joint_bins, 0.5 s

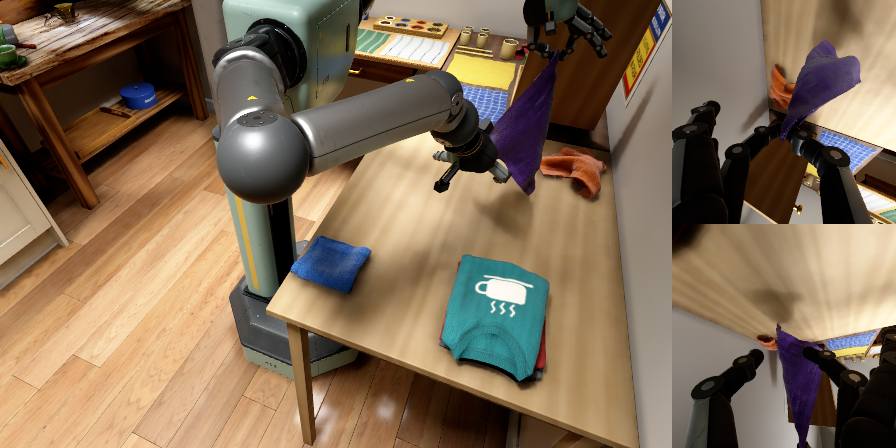R joints 108 59 -104 128 -43 3 8, 503 -85 1001, 30 61 -73, -90 43 -1, 45, tips 0 -33 145, 23 102 129, 0 29 147, -23 102 129. L joints 148 10 -123 98 -78 26 166, 574 125 1173, 41 29 -87, -91 4 -42, 0, tips 0 8 145, 23 -78 145, 0 -7 148, -23 -86 142. Torso joints 675. Base. Camera 485 -833 1508, -27 66 -70, 92 39 1

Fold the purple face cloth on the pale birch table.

148 108 135 159 90 91 229 93 128 128 128 128 128 128 128 128 128 128 128 128 125 119 131 120 127 131 128 0 128 128 128 128 128 128 128 128 128 128 128 128 128 128 128 128
